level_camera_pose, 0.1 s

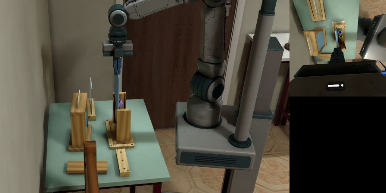R -75 687 1371, 0 100 0, 98 0 18, 2. Camera 993, 2 50 86, 100 -5 0
R481672593500600500598500518002

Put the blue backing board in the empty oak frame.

R481674593500600500598500518000
